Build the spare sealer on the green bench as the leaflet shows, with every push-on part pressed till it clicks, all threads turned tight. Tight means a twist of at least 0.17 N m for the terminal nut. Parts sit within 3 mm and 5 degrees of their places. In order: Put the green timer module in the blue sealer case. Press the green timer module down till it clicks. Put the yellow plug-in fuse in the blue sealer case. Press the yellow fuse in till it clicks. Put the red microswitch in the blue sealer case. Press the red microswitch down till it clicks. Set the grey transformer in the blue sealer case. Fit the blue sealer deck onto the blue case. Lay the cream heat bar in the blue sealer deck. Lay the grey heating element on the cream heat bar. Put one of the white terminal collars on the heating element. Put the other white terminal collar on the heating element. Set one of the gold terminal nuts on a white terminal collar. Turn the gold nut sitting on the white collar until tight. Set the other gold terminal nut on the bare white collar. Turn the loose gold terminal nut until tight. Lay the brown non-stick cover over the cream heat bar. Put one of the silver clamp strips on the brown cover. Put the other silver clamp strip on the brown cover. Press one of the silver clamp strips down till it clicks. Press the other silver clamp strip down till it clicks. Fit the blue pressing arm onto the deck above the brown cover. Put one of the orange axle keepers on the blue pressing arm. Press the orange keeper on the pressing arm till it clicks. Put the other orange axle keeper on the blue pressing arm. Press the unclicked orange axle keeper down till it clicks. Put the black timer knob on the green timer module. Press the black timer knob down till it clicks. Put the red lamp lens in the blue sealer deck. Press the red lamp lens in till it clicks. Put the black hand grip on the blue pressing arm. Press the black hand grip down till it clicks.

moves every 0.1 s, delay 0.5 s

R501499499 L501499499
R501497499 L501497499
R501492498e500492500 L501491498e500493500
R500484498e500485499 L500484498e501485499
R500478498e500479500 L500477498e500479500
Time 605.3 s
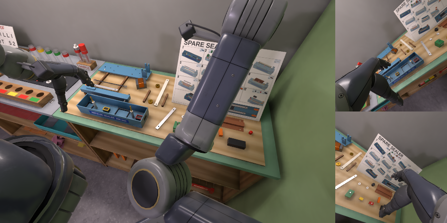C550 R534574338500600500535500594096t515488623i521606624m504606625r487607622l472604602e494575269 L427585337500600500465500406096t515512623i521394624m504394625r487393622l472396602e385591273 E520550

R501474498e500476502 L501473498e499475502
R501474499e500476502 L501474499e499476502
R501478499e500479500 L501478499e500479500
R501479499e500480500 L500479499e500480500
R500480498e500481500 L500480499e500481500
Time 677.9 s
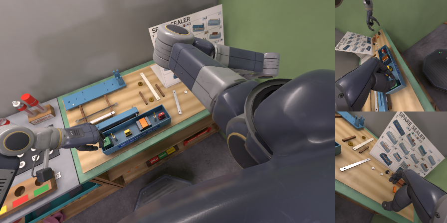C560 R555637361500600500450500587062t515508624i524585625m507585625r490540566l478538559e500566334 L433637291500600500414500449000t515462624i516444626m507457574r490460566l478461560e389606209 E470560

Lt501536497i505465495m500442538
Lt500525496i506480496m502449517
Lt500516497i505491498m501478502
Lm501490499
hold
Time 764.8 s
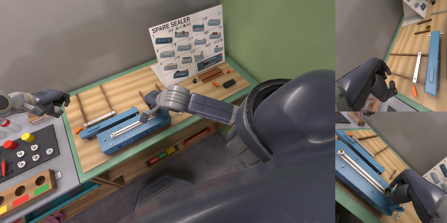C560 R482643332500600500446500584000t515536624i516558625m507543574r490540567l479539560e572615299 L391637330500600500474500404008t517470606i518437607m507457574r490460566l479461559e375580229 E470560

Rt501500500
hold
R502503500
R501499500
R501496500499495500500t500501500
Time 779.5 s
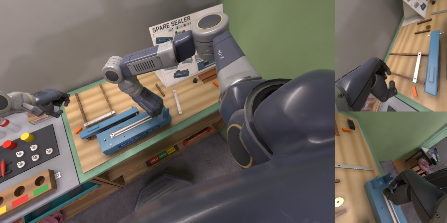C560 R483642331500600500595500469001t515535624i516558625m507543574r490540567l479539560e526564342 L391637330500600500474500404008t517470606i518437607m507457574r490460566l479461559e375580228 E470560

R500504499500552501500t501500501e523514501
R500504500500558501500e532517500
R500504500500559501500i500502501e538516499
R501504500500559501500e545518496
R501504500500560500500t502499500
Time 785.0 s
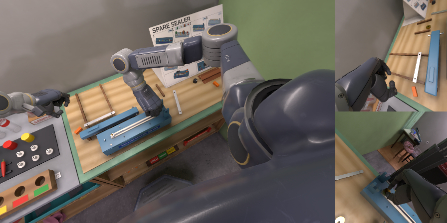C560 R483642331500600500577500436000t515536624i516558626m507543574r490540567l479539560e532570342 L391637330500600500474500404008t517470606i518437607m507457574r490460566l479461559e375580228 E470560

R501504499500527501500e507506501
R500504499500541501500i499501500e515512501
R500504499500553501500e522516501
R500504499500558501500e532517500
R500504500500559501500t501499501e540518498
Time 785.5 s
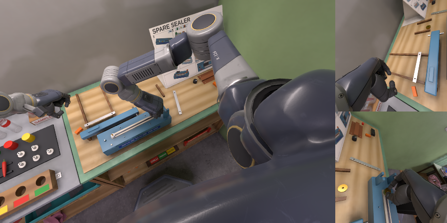C560 R483644331500600500600500491000t515536624i516558625m507543574r490540567l479539560e523564342 L391638330500600500474500404008t517470606i518437607m507457574r490460566l479461559e375581228 E470560

R500504500500560501500e547518495
R500504500500560501500e553520490
R500504501500559500500i500502501e553518486
R501504501500559500500i499502501e555515481
R501504501500560500500e555511477
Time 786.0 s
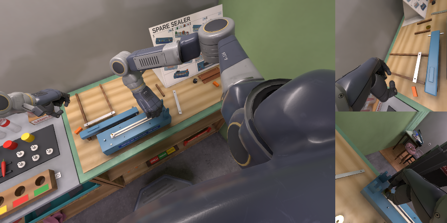C560 R483644331500600500565500424000t515536624i516558625m507543574r490540567l479539560e533568342 L391637330500600500474500404008t517470606i518437607m507457574r490460566l479461559e375580228 E470560

R501504501500559501500e552506474
R501504501500554501500e543501476
R502504501500547500500e532496481
R502504501500543500500i499503501e523490487
R502505501499541500500t501498500e518500486
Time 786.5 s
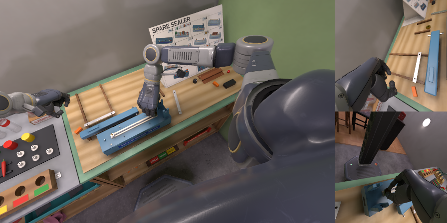C560 R483644331500600501462501407000t515536625i516558625m507543574r490540567l479539560e560576337 L391637330500600500474500404008t517470606i518437607m507457574r490460566l479461559e375580229 E470560

R502505500499539500500e515522479
R502505500500539500500e511537475
R503505500500541500500e503547471
R502505500499544499500
R502505501499548499500i499503501
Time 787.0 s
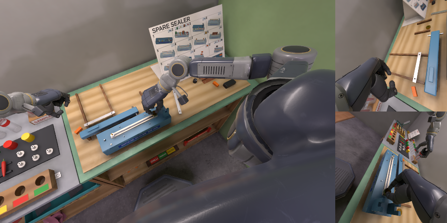C560 R482644332500600501403501476000t515536625i516558625m507543574r490540567l479539560e581574326 L391637330500600500474500404008t517470606i518437607m507457574r490460566l479461559e375580229 E470560

R502505501499554500500
R502505501500555500500
R501504500500547499500
R502504500499534499500t499500500
R503504500499518500500
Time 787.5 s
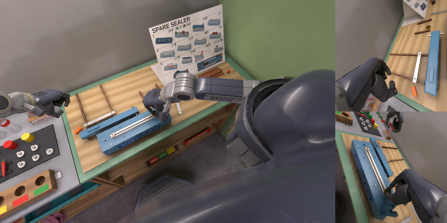C560 R482644332500600501412500548001t515535624i516558626m507543574r490540567l479539560e584593313 L391637330500600500474500404008t517470606i518437607m507457574r490460566l479461559e375580229 E470560

hold
Rt500501500i499504500
hold
R502503500
R502499500e498499504
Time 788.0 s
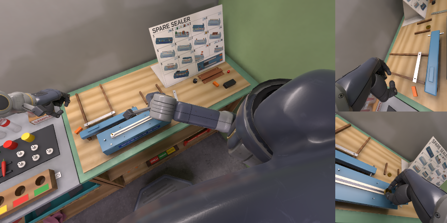C560 R482644332500600501478499597001t516534624i516558626m507543574r490540567l479539560e563619301 L391637330500600500474500404008t517470606i518437607m507457574r490460566l479461559e375580229 E470560

R502496501499496500500e503495506
R501496501500483500500i500501501e518487508
R501497499500469500500i500498500e534476511
R501498499500456500500
R501499499499449500500
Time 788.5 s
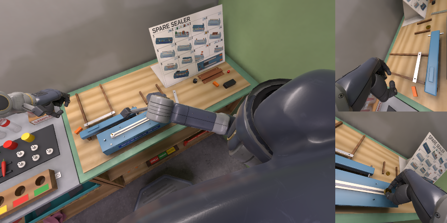C560 R482644332500600501482499598001t515535624i516559625m507543574r490540567l479539560e562620300 L391637330500600500474500404008t517470606i518437607m507457574r490460566l479461559e375580229 E470560

R501500499499450501500i500499500
R501500499499453501500i500499500
R501499499499457501500
R500498500499460501500
R500499501500461501500
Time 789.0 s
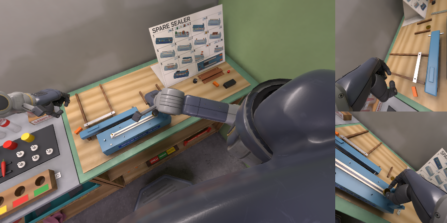C560 R482643332501600501442500581001t515535624i515560626m507543574r490540567l479539560e574609305 L391637330500600500474500404008t517470606i518437607m507457574r490460566l479461559e375580228 E470560

R499499501500459501500
R499499499499458501500
R500499498499455501500
R500499498500449501500
R500499499500445501500e454497526
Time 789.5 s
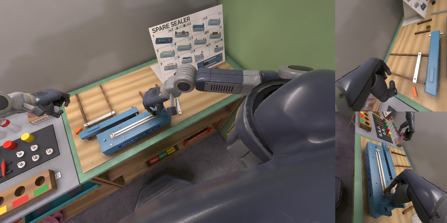C560 R483643331502600500400502509001t515535624i516559626m507543574r490540567l479539560e585582320 L391637330500600500474500404008t517470606i518437607m507457574r490460566l479461559e375580228 E470560

R500500499500445500500
R500500499500445500500e447489522
R501499498500445500500
R501499499501445500500e448487513
R501500499501445500500
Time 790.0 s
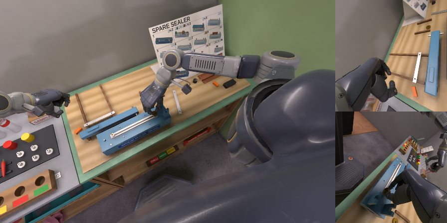C560 R483643331500600500427500432001t515535624i516559626m507543574r490540567l479539560e572581330 L391637330500600500474500404008t517470606i518437607m507457574r490460566l479461559e375580228 E470560

R501500500500445500500e456486505
R501500500500445500500e461483503
R501500500501450500500e466476502
R501501499500459500500
R501503499500473500500e483491499
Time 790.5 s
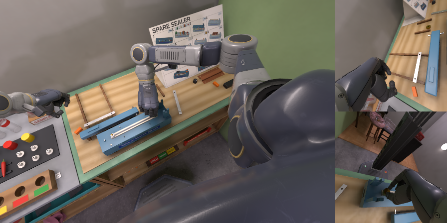C560 R483643331499600500523500403001t515535624i516559626m507543574r490540567l479539560e545575340 L391637330500600500474500404008t517470606i518437607m507457574r490460566l479461559e375580228 E470560

R502506499500488500500
R501505499500504500500
R501504500500521500500
R501504500500524500500
Ri500501500
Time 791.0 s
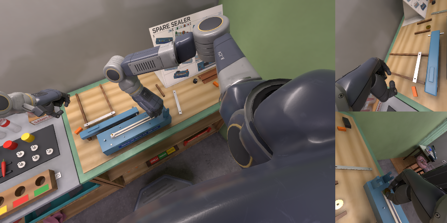C560 R483643331500600500593500462001t515535624i516559626m507543574r490540567l479539560e527566342 L391637330500600500474500404008t517470606i518437607m507457574r490460566l479461559e375580228 E470560

R500504499500504501500
hold
hold
R500504499500524501500e512506500
R500504499500547501500e526511500
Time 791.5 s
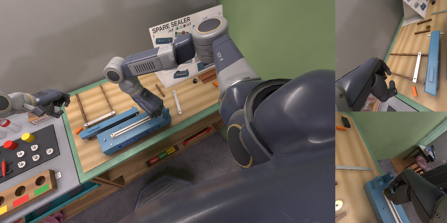C560 R483644332501600500588500453000t514535624i516558625m507543574r490540567l479539560e527567342 L391637330500600500474500404008t517470606i518437607m507457574r490460566l479461559e375580229 E470560

R500504499500556501500t501500500i499501500e535513499
R500504500500556501500e541513497
R500504500500556501500e547514493
R500504500500557501500i499502501e551514489
R500504500500557500500t501499500e553513484
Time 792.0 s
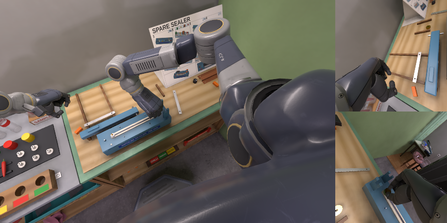C560 R483644332500600500580500439000t515536624i516558625m507543574r490540567l479539560e530568342 L391637330500600500474500404008t517470606i518437607m507457574r490460566l479461559e375581229 E470560

R500504501500557500500e553510480
R500504501500557501500e550507477
R500504502500555501500t501499501e545501477
R500504502500549501500e535495481
R501504503500543500500i499503501e524483489
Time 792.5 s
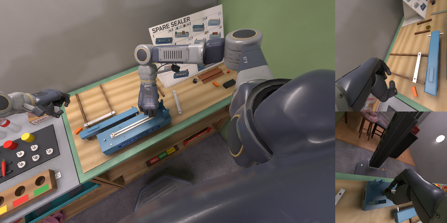C560 R483644331500600501490501401000t515536624i516557625m507543574r490540567l479539560e552573340 L391637330500600500474500404008t517470606i518437607m507457574r490460566l479461559e375580229 E470560

R502505503500540500500t502499500e513476496
R502505501500537500500t502499500e510485496
R502505500500534500500i499504501e512513488
R502505501500532500500e514536480
R503505502500533500500
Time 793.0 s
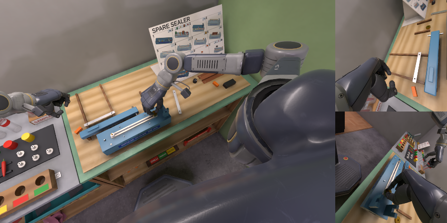C560 R482644331500600500411500454000t515535625i516557625m507543574r490540567l479539560e576574329 L391637330500600500474500404008t517470606i518437607m507457574r490460566l479461559e375580229 E470560

R503505502500534500500
R504508503500527500500
R506514504
R507517504499510498500
R507517503499517497500
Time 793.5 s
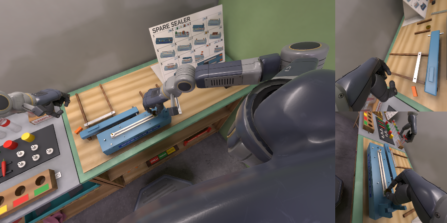C560 R482644331500600500401500517000t515535624i516558625m507543574r490540567l479539560e584574324 L391637330500600500474500404008t517470606i518437607m507457574r490460566l479461559e375580229 E470560

R507517503498526497500i499505501
R506517502498533498500t500501500
R506517502498537498500e472544478
R505517501498539498500i498505502e466540482
R505517500497535497500
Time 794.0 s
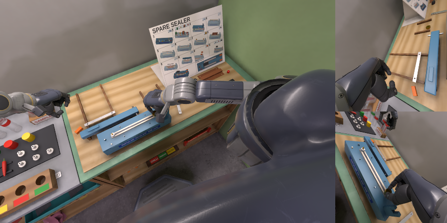C560 R482644332498600501414498552001t516534624i516557625m507543574r490540567l479539560e585591315 L391637331500600500474500404008t517470606i518437607m507457574r490460566l479461559e375581230 E470560

R505517500497529497500
R506517500497520497500i498504502
R507517499
hold
R507517499497502498500t504501500
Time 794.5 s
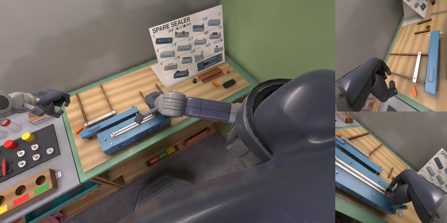C560 R482644332498600502456497590001t515535624i516558625m507543574r490540567l479539560e573611306 L391637331500600500474500404008t517470606i518437607m507457574r490460566l479461559e375581230 E470560

hold
hold
R506511500i497505501
R504500501t503500501
R503496502497496498500i498505501
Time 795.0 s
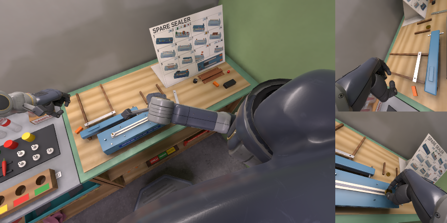C560 R482644332498600503481497598000t513535624i516558626m507543574r490540567l479539560e564618302 L391637331500600500474500404008t517470606i518437607m507457574r490460566l479461559e375581230 E470560

R502495501499485500500t500499500
R502496500500474500500t498500500i500498499
R501498499500466500500i501496499
R500500499499462500500t498500500
R500500499499460501500i500498499e534458517
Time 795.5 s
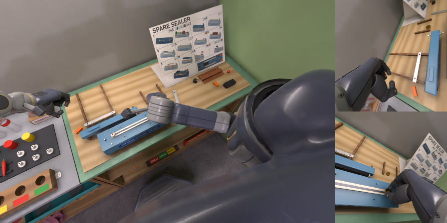C560 R483644332500600501482499598000t517536624i515559626m507543574r490540567l479539560e562619302 L391637331500600500474500404008t517470606i518437607m507457574r490460566l479461559e375580229 E470560

R501501499499464501500
R501502499500471501500
R502507500500482501500
R504515501500492501500
R505517500500503500500
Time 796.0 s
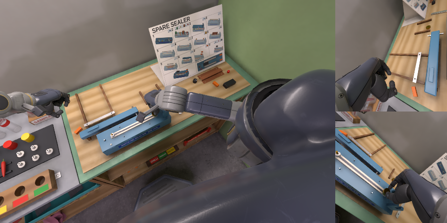C560 R482643332501600500436501577001t515536625i516559626m507543574r490540567l479539560e576607306 L391637330500600500474500404008t517470606i518437607m507457574r490460566l479461559e375580229 E470560

R505517500499513499500
R504517500498521498500t500499500
R504517501498527498500
R504517501498531498500
R505517500498533497500t505498501i500500501
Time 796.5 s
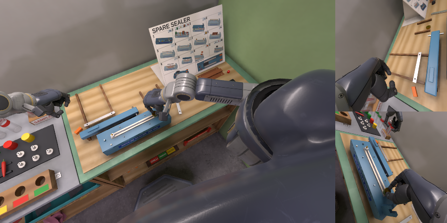C560 R483644332499600501409499541000t515535625i516558625m507543574r490540567l479539560e585593312 L391637330500600500474500404008t517470606i518437607m507457574r490460566l479461559e375580229 E470560

R505517499498533497500
R505517499498533498500t508498501e468529482
R505517499498530498500t509498501i499501501e469524485
R505517499497525497500t509498501e472519486
R505517498497517497500t510498502i498502501
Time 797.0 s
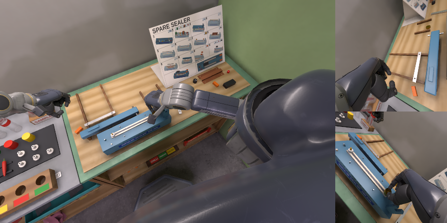C560 R482645332498600501430497572000t511536623i516558625m507543574r490540567l479539560e580608303 L391637331500600500474500404008t517470606i518437607m507457574r490460566l479461559e375581230 E470560

hold
Ri498503501
Rt508496502i498502501
Ri498502501
R504506499t507486501i496511500 L501500501500507500500
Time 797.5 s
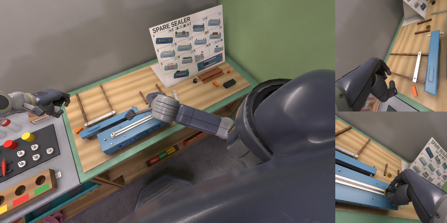C560 R482644333498600502476497597000t513536624i517557625m507543574r490540567l479539560e563622294 L391637331500600500474500404008t517470606i518437607m507457574r490460566l479461559e375581230 E470560

R504487499t506477500i496519499 L501500500500517500500
R502472506499499499500t502476499i496521498 L501499500500524500500
R498465515500494500500t495492499i499509499e488492526 L501498498500527500500
R494470527500487500500t494502500i501499500 L501499497500528500500
R491477539500479500500t494506500 L501500497500528500500
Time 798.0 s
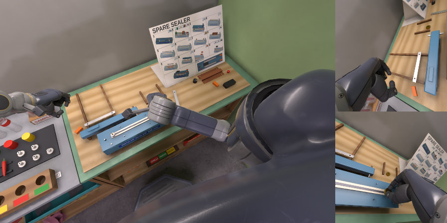C560 R483644332498600502481497598000t516537624i516558626m507543574r490540567l479539560e561623294 L391637331500600500474500404008t517470606i518437607m507457574r490460566l479461559e375581230 E470560

R490495543500478500500i501496500 L501500498500526500500e506495524
R491517539500480501500 L501500499500524500500
R494533531500484501500 L501500499500517500500
R496541522501489501500
R497544515501492501500e504505490 L500499498
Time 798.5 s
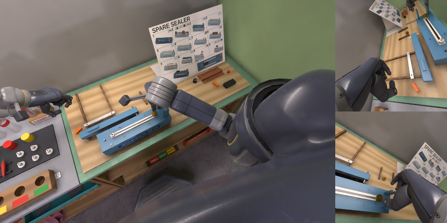C560 R482631338501600500471500596027t518517624i514576625m507543574r490540567l479539560e556620302 L391637330500600500436500423008t517470606i518437607m507457574r490460566l479461559e377582235 E470560

R497544512500493500500
R498539510500494500500
R499532508501496501500
R500520505501497501500
R500508501
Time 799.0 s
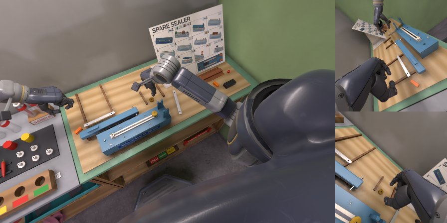C560 R477641357501600500441501581022t515521624i515573625m507543574r490540567l479539560e560616306 L391637329500600500413500450008t517470606i518437607m507457574r490460566l479461559e380581244 E470560

R501501499500500500500
R501500498
hold
hold
hold
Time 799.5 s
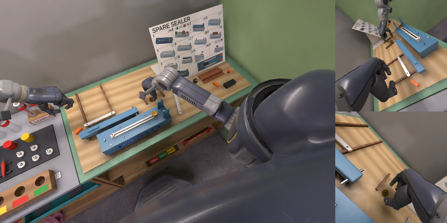C560 R476659363500600500433500574022t515521624i515573625m507543574r490540567l479539560e560618303 L391637329500600500413500450008t517470606i518437607m507457574r490460566l479461559e380581244 E470560

L501500499
hold
L501500499
L501500499
hold
R501501500
R501508500
R502514500
R502514500
R501509500
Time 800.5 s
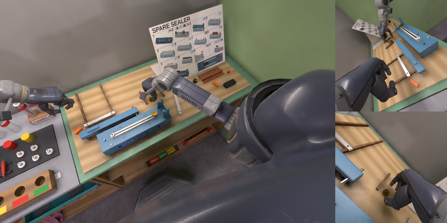C560 R476659363500600500433500574022t515521624i515573625m507543574r490540567l479539560e560618303 L391637329500600500413500450008t517470606i518437607m507457574r490460566l479461559e380581244 E470560

R500504499
R500501499
Rt500501500
Rt501506499i501494499m500500499r500500498l500501499
Rt501511498i501489498m500500497r500500497l501500497
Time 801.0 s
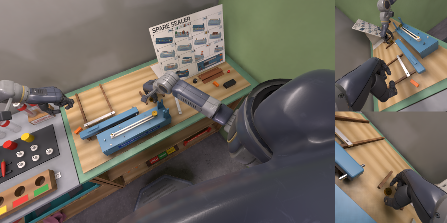C560 R476665363500600500433500574022t515521624i515573625m507543574r490540567l479539560e560619302 L391637329500600500413500450008t517470606i518437607m507457574r490460566l479461559e380581244 E470560

Rt502513498i502488498
R500498499t501511498i501491498m500500497r500500497l501501497
R500488499t501509499i501493499m500500497r500500497l501501497
R499478497t500508498i501492498m500500497e503493509
R493470487500498500500t500508498i501491498m500500497r500500497l500500498
R487465477500496500500t500509498i501490498m500500497r500500497l500500498
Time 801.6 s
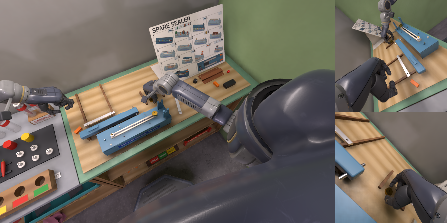C560 R476665363500600500433500574012t515527623i516566624m507543572r490540564l479539558e560619302 L391637329500600500413500450008t517470606i518437607m507457574r490460566l479461559e380581244 E470560

R482463470500495500500m500500497l500500498
R479465466500495500500i501490498m500500497r500501497l500501498
R477472462500494500500t500511497i501489497m500501498e487496514
R475479459500494500500e485496513
R473486457500493500500
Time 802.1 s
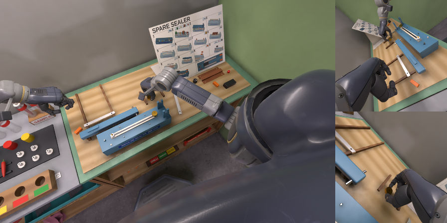C560 R474656360500600500432500573009t516530623i516564624m507543567r490540560l479540554e560618304 L391637329500600500413500450008t517470606i518437607m507457574r490460566l479461559e380581244 E470560

R473492455500493500500i502489497m500501499r500501499l500501499
R473497455500493500500
R473499455499493500500e475500507
R473501457499493500500r499501499e474499507
R475502460500494500500e474500504
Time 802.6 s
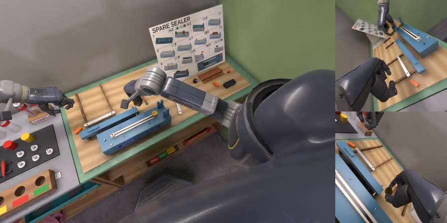C560 R461640340500600500424500565009t515530624i515564625m507544564r490541557l479541552e555616310 L391637329500600500413500450008t517470606i518437607m507457574r490460566l479461559e380581244 E470560

R480504466500495500500e478500501
R485504474500496501500e484500500
R493502486
R499501495
hold
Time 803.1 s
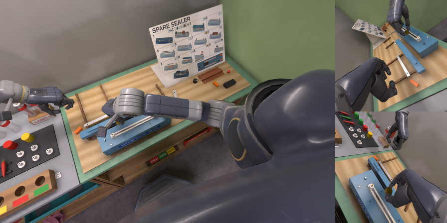C560 R446639316501600500416501555010t515530624i516564625m507545563r490542556l478542551e542616313 L391637329500600500413500450008t517470606i518437607m507457574r490460566l479461559e380581244 E470560

hold
hold
R501499500
R502499500
hold
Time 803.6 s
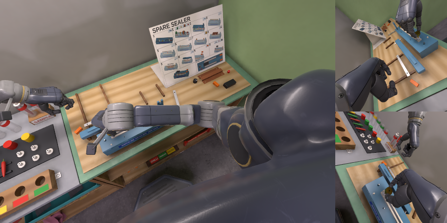C560 R440641307500600500414500551010t515530624i516564625m507545563r490542556l478542551e534617313 L391637329500600500413500450008t517470606i518437607m507457574r490460566l479461559e380581244 E470560

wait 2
R502503499
R502506499501500501500
R501507500
R501506500500500501500
R501506499
R501505499
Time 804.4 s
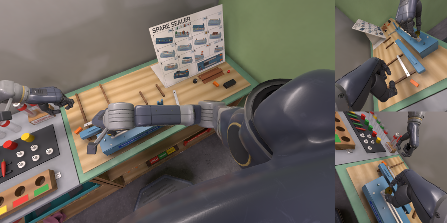C560 R440641307500600500414500551010t515530624i516564625m507545563r490542556l478542551e535617313 L391637329500600500413500450008t517470606i518437607m507457574r490460566l479461559e380581244 E470560

hold
hold
hold
Rt500505499i501494499
Rt500499500i500499500
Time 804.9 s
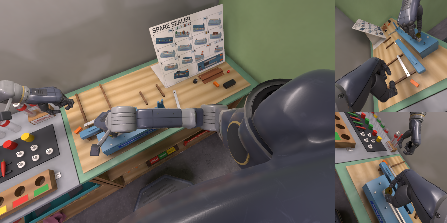C560 R440645307499600500414499551010t515530624i516564625m507545563r490542556l478542551e537618310 L391637329500600500413500450008t517470606i518437607m507457574r490460566l479461559e380581244 E470560

Rt500498500i500501500
Rt500498500i500502500
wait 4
R501497500
R501494500
R500492499500500499500
R500491499t500499500i500501500m500499505r500500503l500498504
R500493500t500498500m500498507r500499504l500499503
Ri500502500m499499508r500498507l501498506
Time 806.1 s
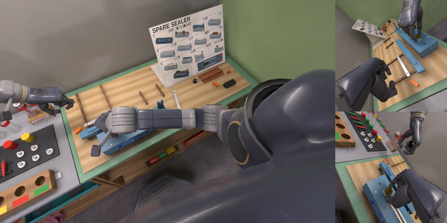C560 R440645307499600500414499551013t515527624i515567625m507545563r490542556l478542551e537619310 L391637329500600500413500450008t517470606i518437607m507457574r490460566l479461559e380581244 E470560

R501499499t500498501m499500506r500500504l501500503
Rm499501504r500500504l500500503
Rm500500502r500500502l500500502
Rt500506500i500492500m500500502r500499503l501499503
Ri500489500l501499502
